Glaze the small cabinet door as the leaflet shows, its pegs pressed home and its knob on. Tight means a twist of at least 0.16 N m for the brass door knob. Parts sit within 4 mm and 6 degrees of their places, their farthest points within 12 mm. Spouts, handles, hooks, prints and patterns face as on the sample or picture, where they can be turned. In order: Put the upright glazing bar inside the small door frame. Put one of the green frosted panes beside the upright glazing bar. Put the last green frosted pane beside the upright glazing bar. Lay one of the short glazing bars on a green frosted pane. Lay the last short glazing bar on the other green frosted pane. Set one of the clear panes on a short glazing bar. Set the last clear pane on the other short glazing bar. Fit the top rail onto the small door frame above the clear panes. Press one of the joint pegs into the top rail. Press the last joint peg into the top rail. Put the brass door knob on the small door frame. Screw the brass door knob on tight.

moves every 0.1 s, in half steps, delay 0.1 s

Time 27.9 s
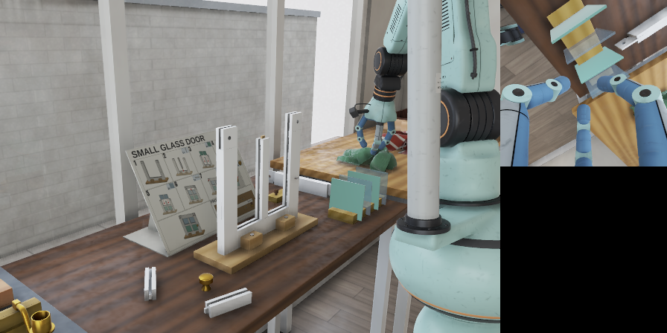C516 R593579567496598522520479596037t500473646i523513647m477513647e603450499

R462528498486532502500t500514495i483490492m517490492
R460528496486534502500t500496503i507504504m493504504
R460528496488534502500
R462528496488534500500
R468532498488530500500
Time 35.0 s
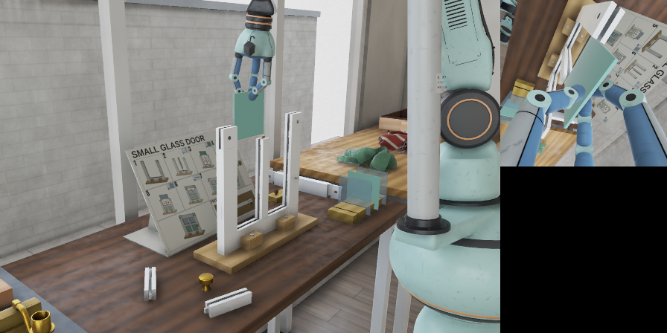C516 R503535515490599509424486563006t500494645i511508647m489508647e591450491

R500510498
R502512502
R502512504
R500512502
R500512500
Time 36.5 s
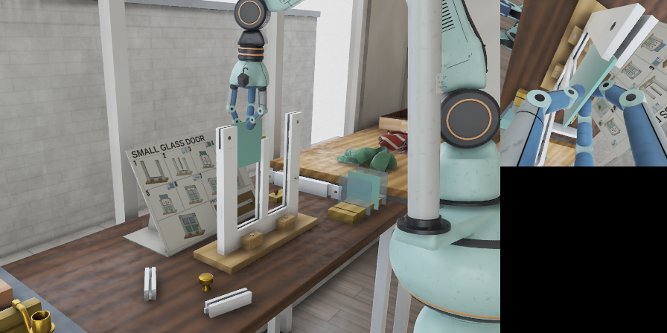C516 R502555514498600502423497564006t500494645i511508647m489508647e581454494

R502580500
R502582500
R502582500
R500580500t500505498i499497500m500498500
R500576498t500508497i499496500m500496500
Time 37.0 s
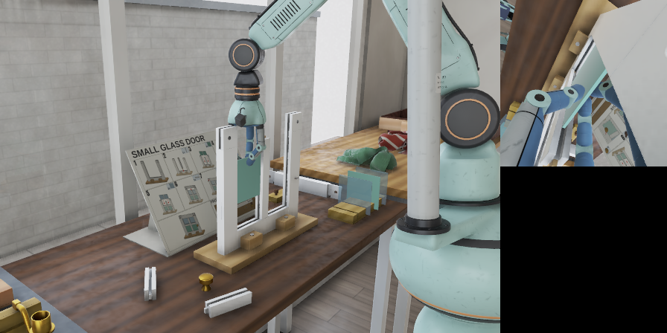C516 R502580514502600500423501564006t500493645i511508647m489508647e566461498

R500570498t500512495i498493499m501494500
R502554500t500516493i497491497m502491498
R500532500t500518491i496488496m503489497
R500520500t500520488i495486493m504486494
R500516500
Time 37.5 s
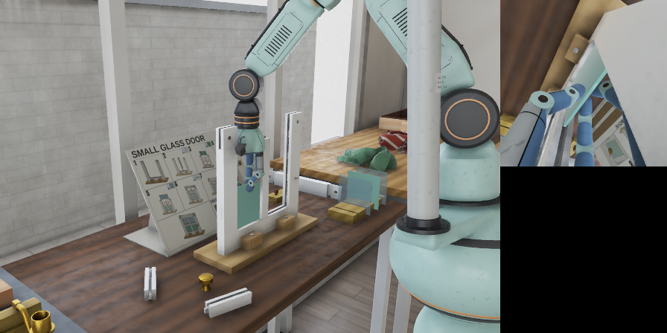C516 R502592514501600500423501564007t500494647i511509648m489509648e560466500

R500510500
hold
Rt500505495i498495499m502495499
Rt500507492i498492499m503493498
Rt500507493i497495499m503495498
Rt500504499i499498499m501498499
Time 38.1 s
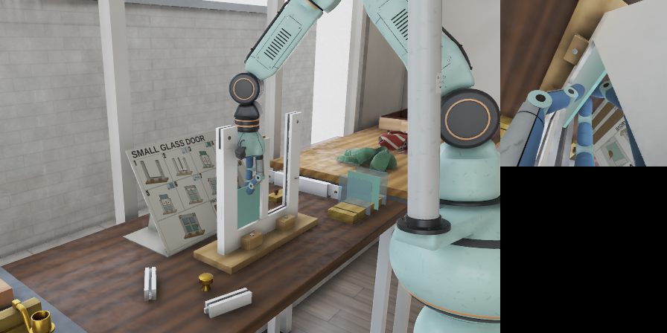C516 R502594514501600500423501564007t500492645i511508648m489508647e559467501

Rt500501502i501501500m498501500
Rt500499501i504502499m496502500
Rt500496500i505503499m495502500
R496494502t500483499i514506499m486506499
R492484506500500502500t500483500i512504500m489504500
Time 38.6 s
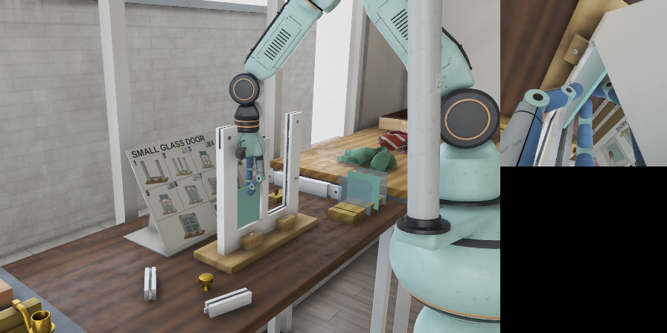C516 R502594514501600500423501564015t500489646i514511647m486511647e559467501

R494470506t500489500i505501500m495501499
R498456502t500498501i500498500m500499500
R498434500i498498500
R500416500m501499500
R498406502m501499500
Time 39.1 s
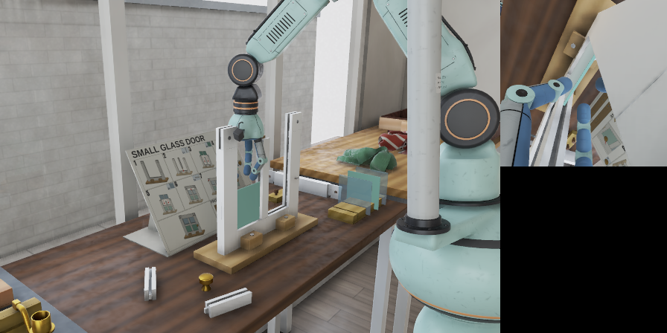C516 R501579515500600500423500564033t500476647i521512646m479513647e567461498

R496400508500496500500
R494406522500484500500
R496412534500472500500
R524422536500468500500
R558434533500466500500
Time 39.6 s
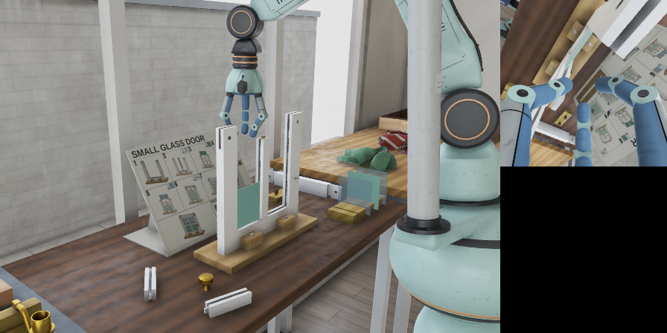C516 R501555520500600500415500552032t500476647i521512646m479512647e575457497

R582452529500466500500
R594468527500468500500
R600482525500468500500
R600492527500468498500
R602504531500468498500
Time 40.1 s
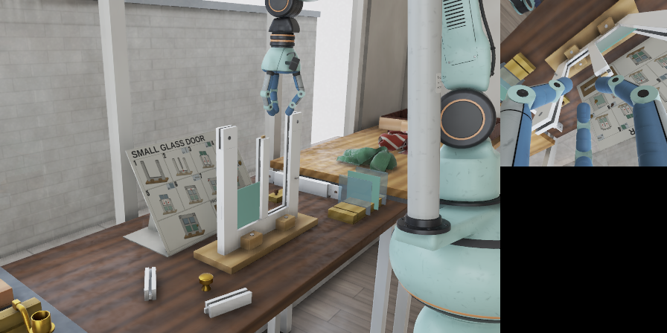C516 R524545527498600499403498523032t500476647i521512646m479512647e595450493

R600514535500468498500
R594524539500468498500
R588532545502468498500
R580540553502466498500
R573546559500466498500
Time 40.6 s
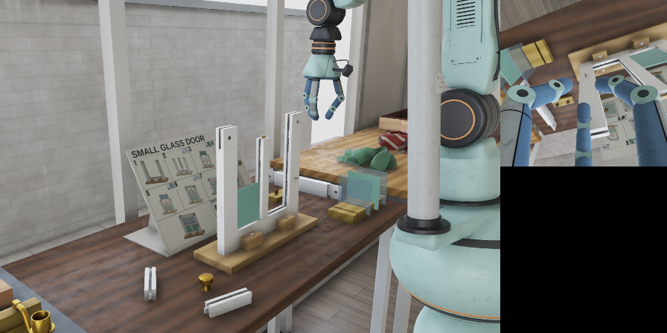C516 R552552539499600498401498489032t500476647i521512646m479512647e607447486

R567552565500470498500
R563554569502470498500
R563556571502470498500
R561554571502472500500
R557554571502472500500
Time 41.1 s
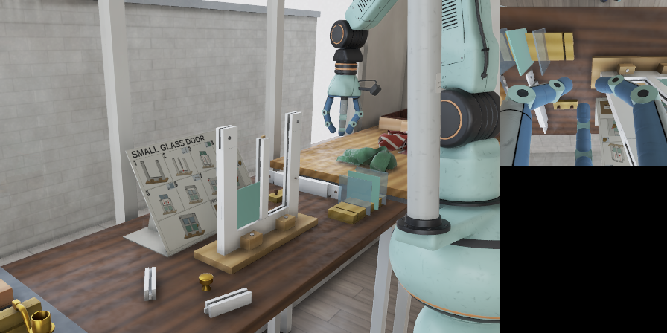C516 R569564555499600497407498463032t500476647i521512646m479512647e602449494

R557556571502472500500
R559558571502470500500
R559558571502470500500
R557560569502470500500
R555562566502468500500
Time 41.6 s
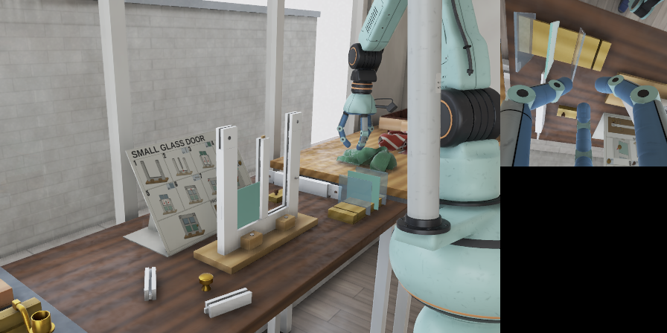C516 R585579574498600497421497439032t500476647i521512646m479512647e598455513

R547566558502470500500
R538568546502474500500
R520562526502486498500
R506552508502496498500
R500528500
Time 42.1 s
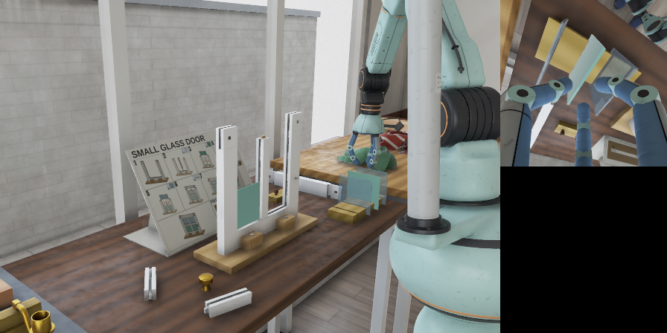C516 R594597586499600497436497423032t500476647i521512646m479512647e599466534

R500510498
hold
hold
R500516500
R498532500
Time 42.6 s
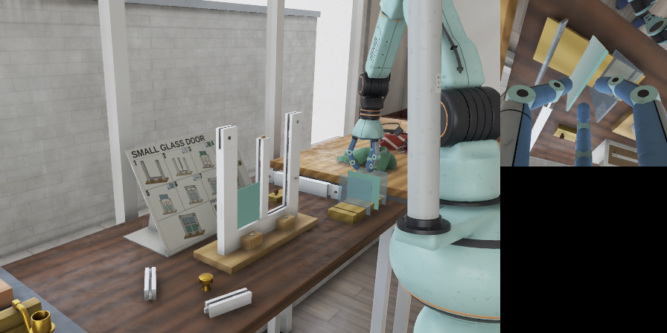C516 R594599585499600498436498423032t500476647i521512646m479512647e599467534

R498536500
R500534500
R500522498
hold
hold
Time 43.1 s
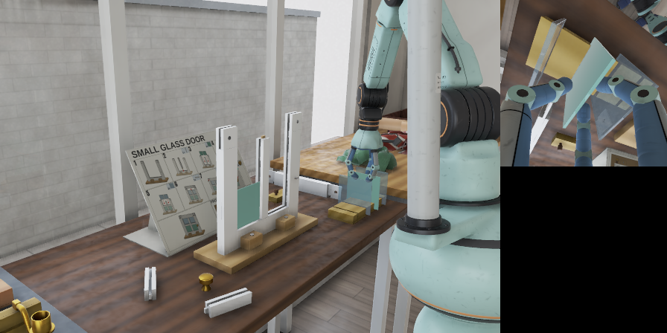C516 R594607585499600498436497423032t500476647i521512646m479512647e598471539

hold
Rt500516499i491495501m509495501
hold
Rt500518497i491495500m509495500
hold
Rt500511495i494496498m506496498
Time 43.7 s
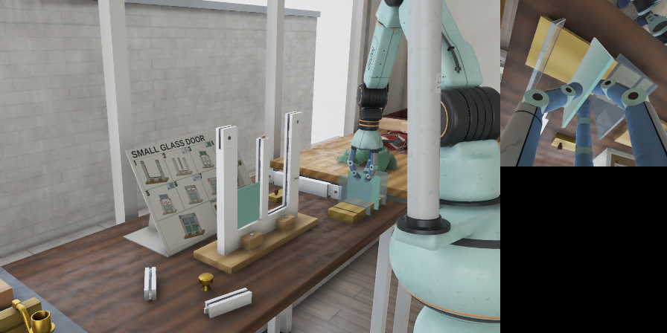C516 R594606585499600498436497423011t500491646i514508648m487508648e598471539

Rt500514492i492493496m508492496
Rt500517489i490490494m510489494
Rt500518488i489487493m511487492
Rt500519486i489484491m511484490
Rt500520486i489482490m510482490
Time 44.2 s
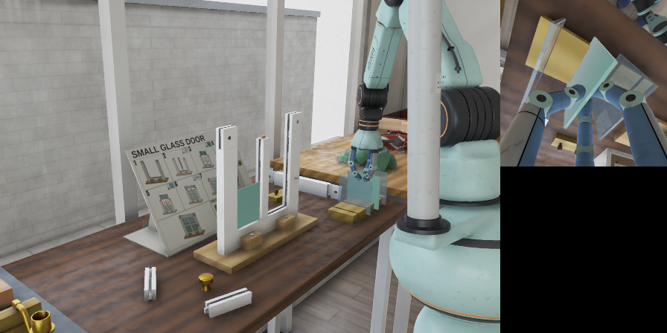C516 R594607585499600498436497423006t500495645i510509648m489509648e598471539

hold
hold
R500480500
R498460498
R496446496
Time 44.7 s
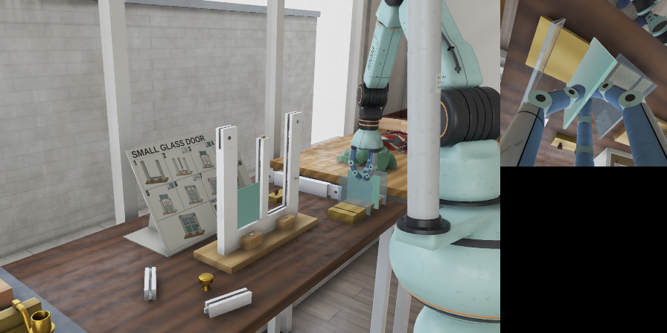C516 R594605585499600498436497423005t500494645i510508647m490508647e598470538

R496438496500504500500
R492422494500512498500
R486412488502518496500
R476406480502524498500
R470406472502530500500
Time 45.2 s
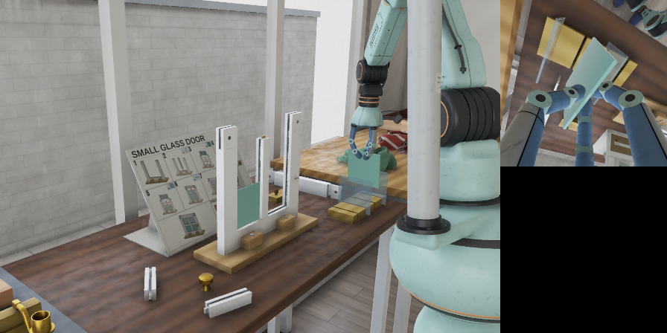C516 R591584583500600499428500430005t500494645i510508647m490508647e599458520

R464414464500534502500
R456426458500534504500
R452436454500534504500
R448442448498536504500
R444450446498536504500
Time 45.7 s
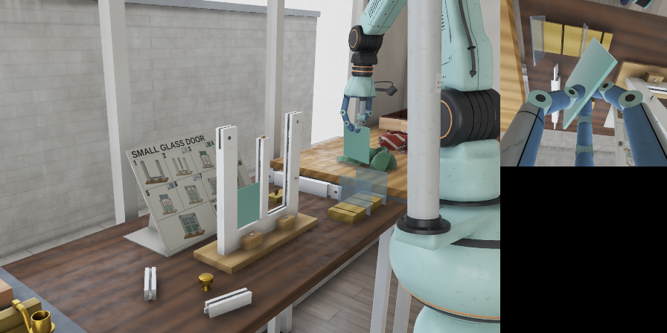C516 R581564573498600501411499454005t500494645i510508647m490508647e601451504

R444458446498534504500
R445462442498534504500
R441464437498536504500
R439464435498536502500
R439466433498536502500
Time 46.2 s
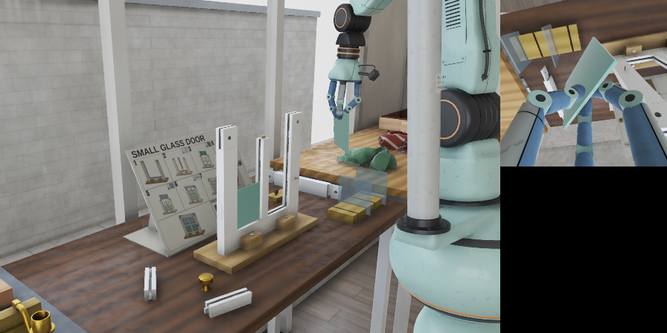C516 R564551556496600502401496490005t500494645i510508647m490508647e606447487

R437466433500536504500
R437464433498536504500
R439462437496534502500
R438462443496534504500
R436462447496534504500
